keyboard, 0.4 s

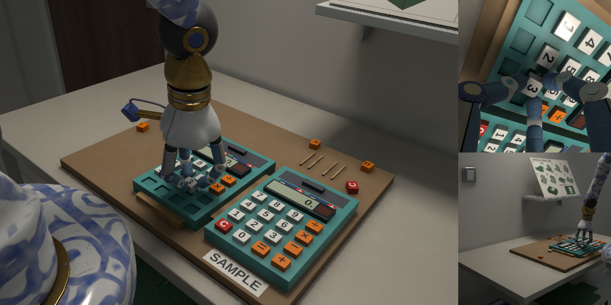R -45 385 505, 0 99 10, 64 -8 76, 20, tips 0 -18 146, 16 9 147, -16 9 146. Base. Camera 1252, 3 55 84, 100 -5 0

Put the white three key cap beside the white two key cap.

> a1 f6 w1 q1 x14
